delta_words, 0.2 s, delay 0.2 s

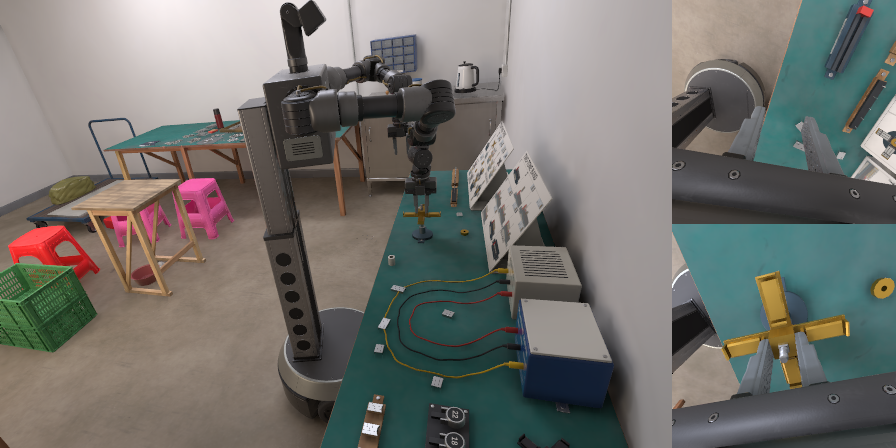R 238 664 1309, 0 100 0, 97 0 -25, 26. L 225 550 1676, 0 100 0, 98 -1 -19, 42. Base. Camera 780, -6 46 88, 99 13 0

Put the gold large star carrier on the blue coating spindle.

R left 1 down 41 near 1 tipaway 0 close 26 L up 1 near 1 B500500500
